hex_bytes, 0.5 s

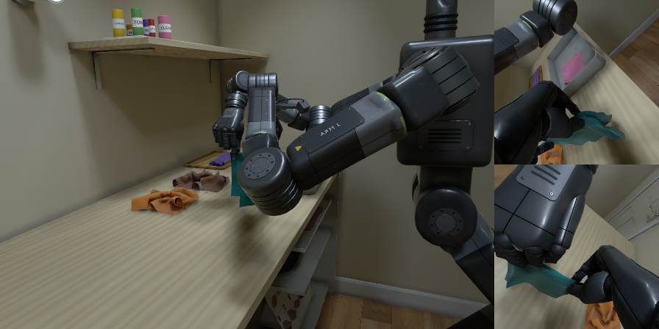R -40 221 1019, 3 100 -1, -36 0 -93, 0, tips 15 38 125, 17 52 126, 7 45 63, -10 43 56, -22 42 51. L 53 222 984, -18 98 6, -36 0 -93, 0, tips 14 -42 124, 16 -56 126, 7 -45 63, -10 -43 56, -22 -41 51. Base. Camera 1191, 0 24 97, 100 2 0

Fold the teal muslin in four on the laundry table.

7BF7CF749800800800FFF8008008008008008008008008008008008008008008007957DC74B80480080EFFF800800800800800800800800800800800800800800800800800800
